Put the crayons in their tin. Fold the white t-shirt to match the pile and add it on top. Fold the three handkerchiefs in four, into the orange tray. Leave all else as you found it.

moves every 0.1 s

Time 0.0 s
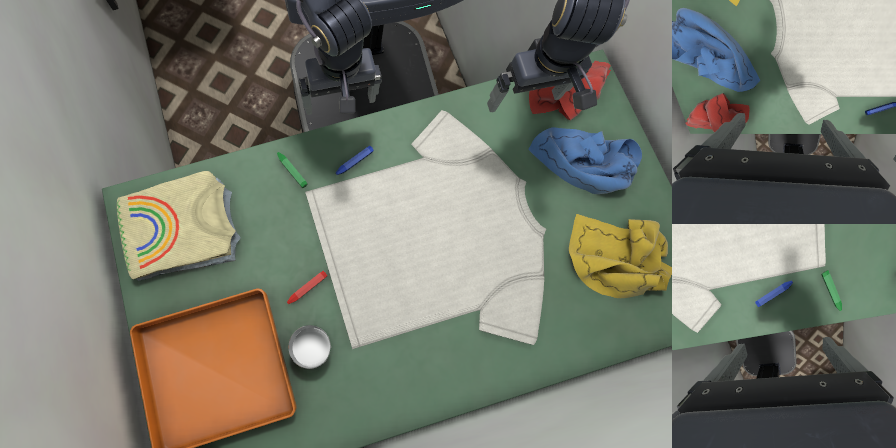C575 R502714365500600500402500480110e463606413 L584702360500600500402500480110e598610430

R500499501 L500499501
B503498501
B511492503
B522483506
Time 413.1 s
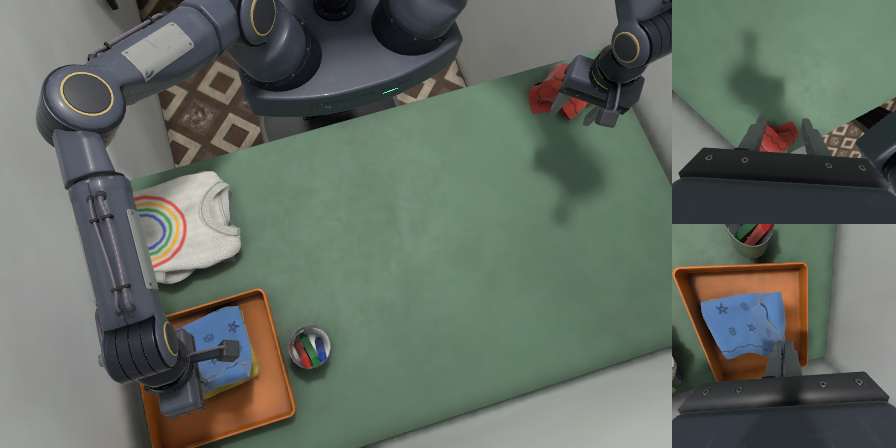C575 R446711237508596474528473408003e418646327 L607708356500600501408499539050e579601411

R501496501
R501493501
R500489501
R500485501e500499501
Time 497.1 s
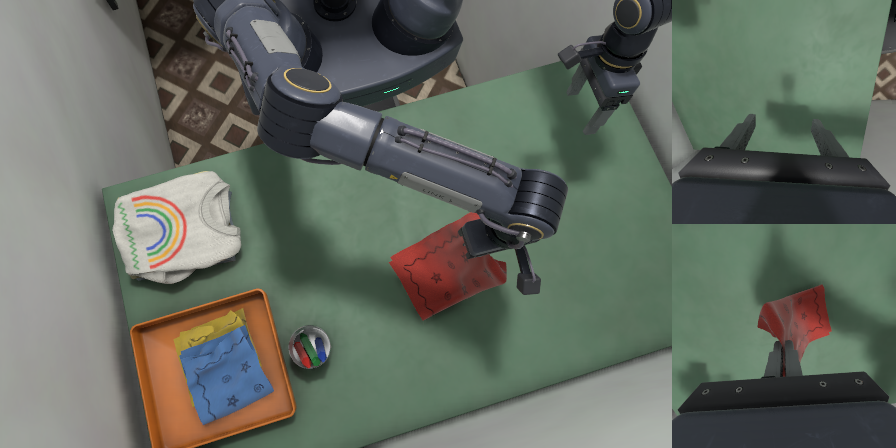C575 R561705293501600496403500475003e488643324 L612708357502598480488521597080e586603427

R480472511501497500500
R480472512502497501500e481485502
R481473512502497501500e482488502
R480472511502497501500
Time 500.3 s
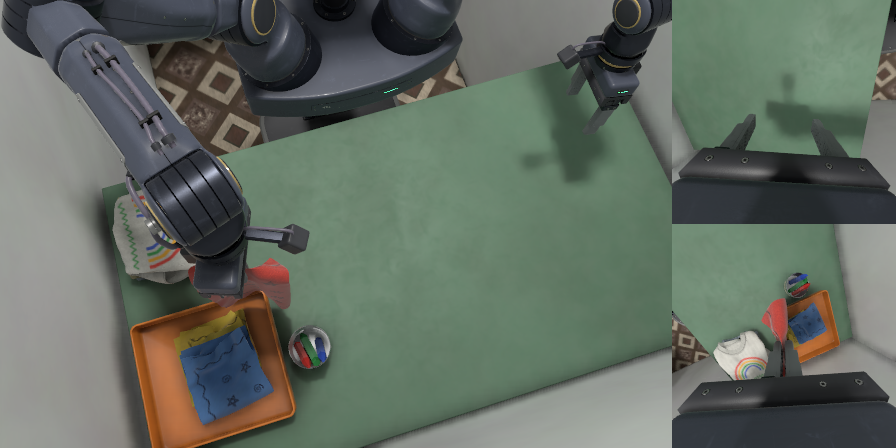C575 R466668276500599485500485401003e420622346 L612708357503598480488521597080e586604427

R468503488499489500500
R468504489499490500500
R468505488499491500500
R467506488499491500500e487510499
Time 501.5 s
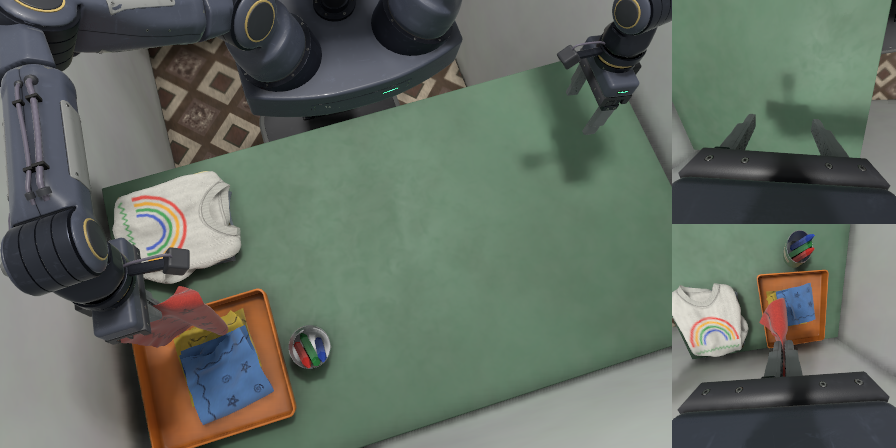C575 R438673264505599484529483406003e409630346 L612708357503598480488521597080e586604427

hold
hold
R501499502
hold
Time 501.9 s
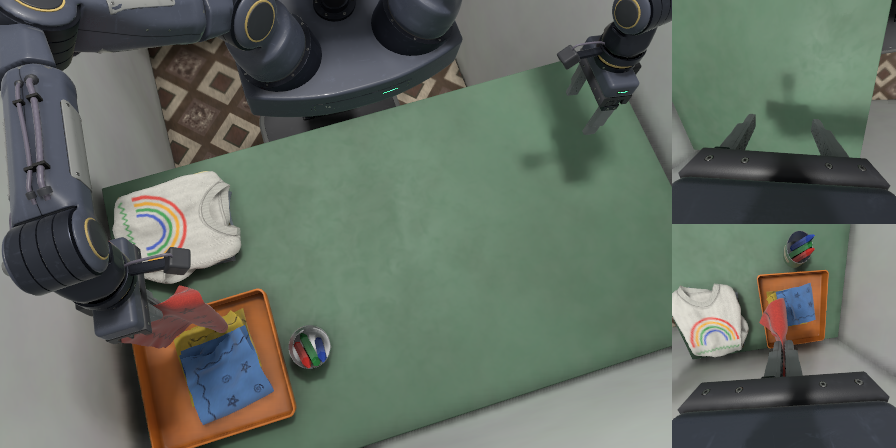C575 R438673264505599484529483406003e409630347 L612708357503598480488521597080e586604427

hold
R501499501
hold
R500499501
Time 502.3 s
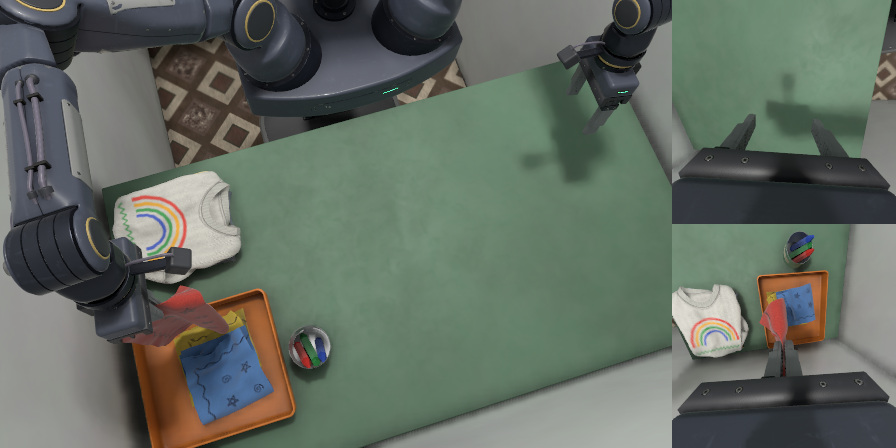C575 R438673264505599484529483406003e409629346 L612708357503598480488521597080e586604427

hold
hold
hold
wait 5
R500501502
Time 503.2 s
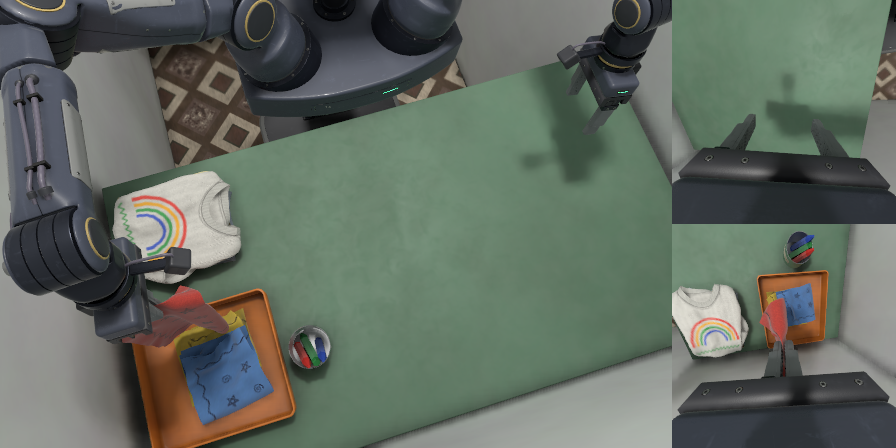C575 R438673264505599484529483406003e409629346 L612708357503598480488521597080e586604427

R501503502501500499500
R501506503502499498500
R501510504503499497500
R501512503503499497500
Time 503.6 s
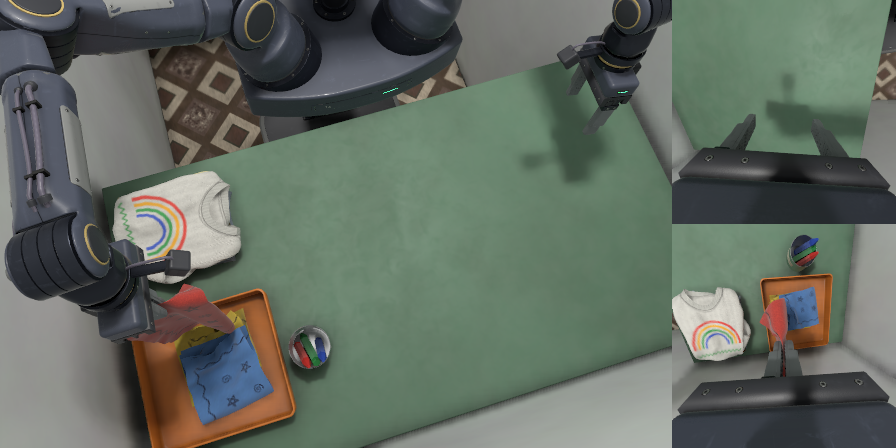C575 R439677265508599487529485405003e408631346 L612708357503598480488521597080e586604427

R502512502503499497500
R503511499503499498500
R503509495502499499500
R503507492
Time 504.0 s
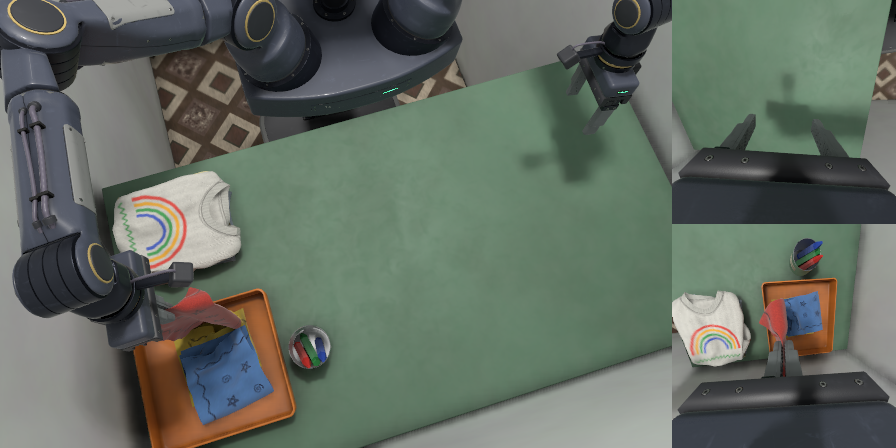C575 R440682264511599491530488405003e408634343 L612708357503598480488521597080e586604427

R503506490500499500500
R504505489
R504506488
R504506488499500500500
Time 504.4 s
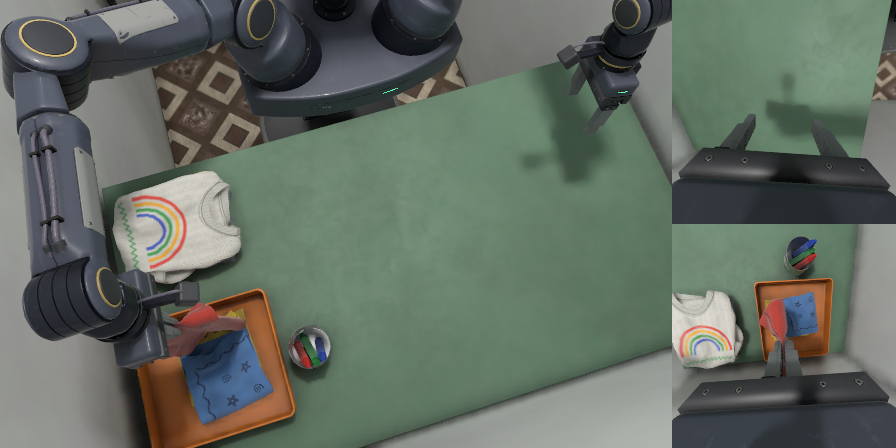C575 R442685258511599492531488406003e411637338 L612708357503598480488521597080e586604427

R504507489
R503506490498499500500e502510490
R504507489
R504508489498500499500
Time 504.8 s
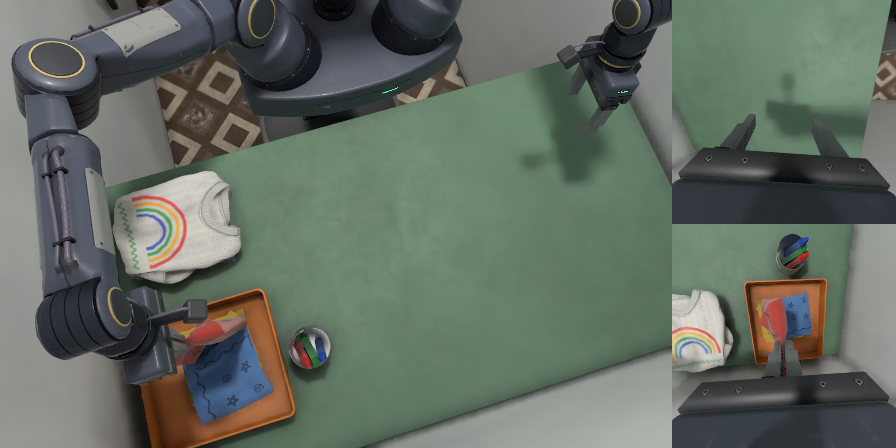C575 R443689253512599490532487406003e412641333 L612708357503598480488521597080e586603427

R504508490497501499500
R504508490
R504508490498500499500
R504508489497500499500
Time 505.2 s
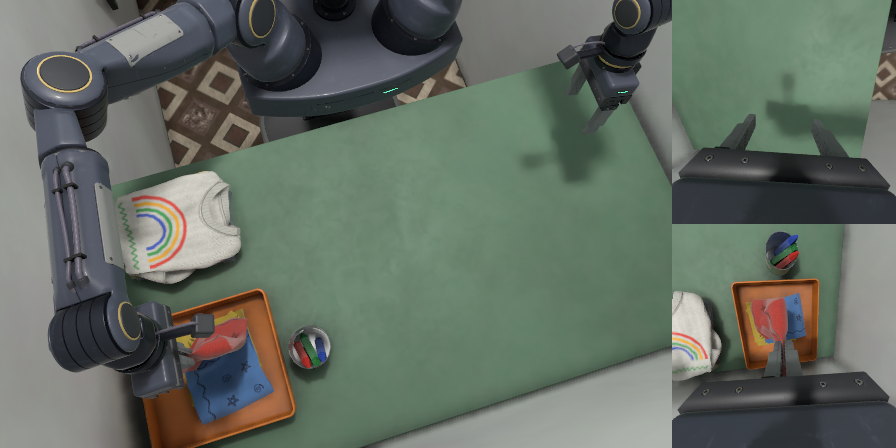C575 R445693248513598486531483406003e414644330 L612708357503598480488521597080e586603427

R503508490
R503509491498500500500
R503509491497500499500
R503510491497500499500
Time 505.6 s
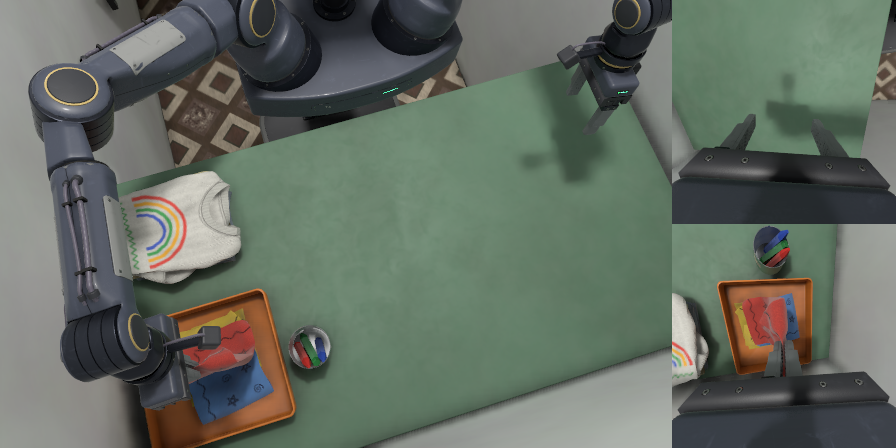C575 R447697243514598483530479407003e415647328 L612708357503598480488521597080e586603427

R503510492498499499500
R503510492498499499500
R503511492497500500500
R503510492497500500500
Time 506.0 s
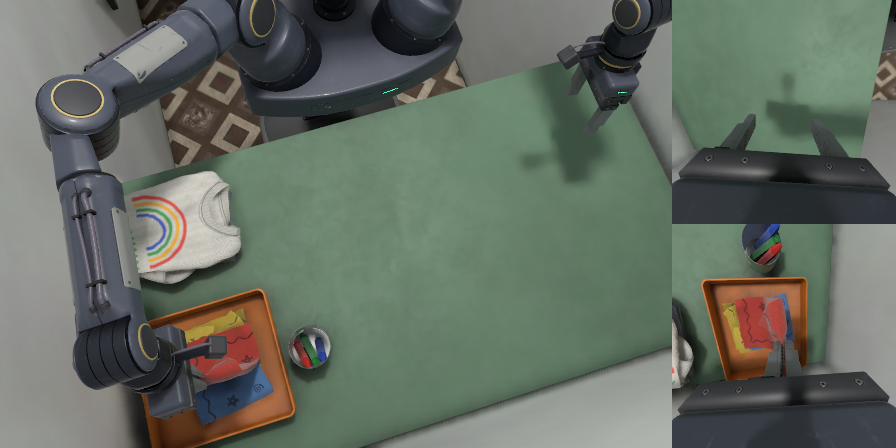C575 R448702239515597480531476408003e416650326 L612708357503598480488521597080e586603427

R503510493498500499500
R502510493498500499500
R502508494498500499500
R502505496
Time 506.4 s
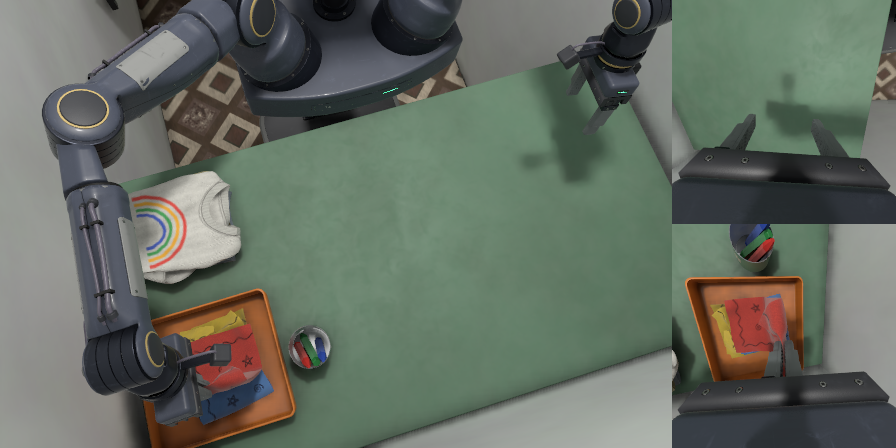C575 R449706236516596478531473409003e416653324 L612708357503598480488521597080e586603427

R501503498499499500500
R501501499
hold
R500499501
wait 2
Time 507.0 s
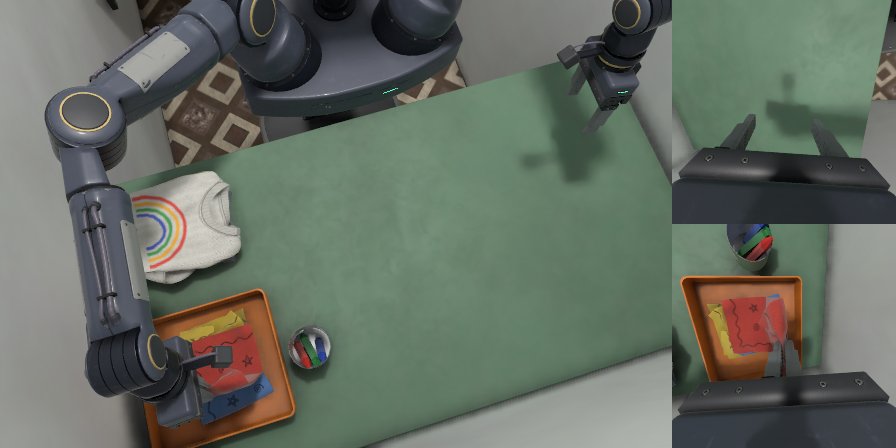C575 R449707235516596477531473409003e417654324 L612708357503598480488521597080e586603427

R501500501
R501503499
R501507497500501500500
R502509495
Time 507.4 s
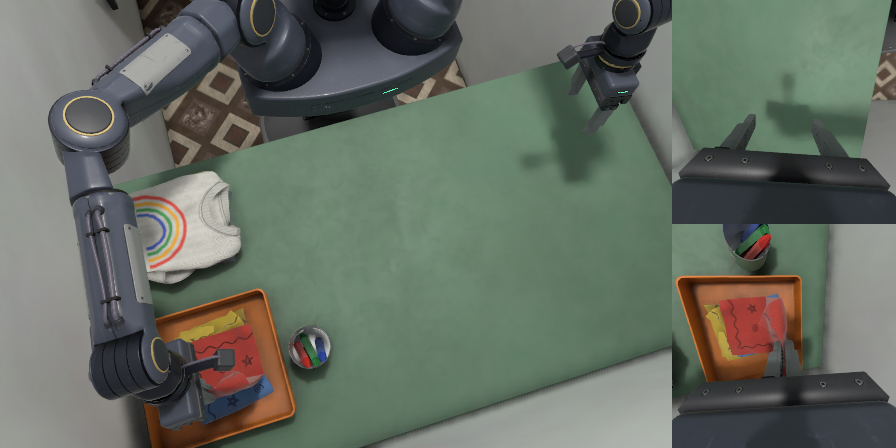C575 R450710234516596477531473409003e418655323 L612708357503598480488521597080e586603427

R502511494
R502512494
R502512494499501500500
R503513495e504513493
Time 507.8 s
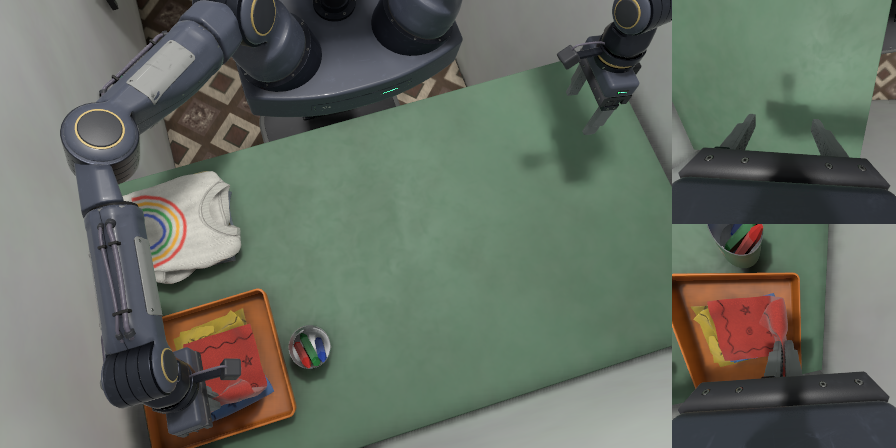C575 R451716231516596477530473409003e420659320 L612708357503598480488521597080e586603427

R502512496501501500500
R501513498502501501500
R500513501502500501500
R499514504503500501500
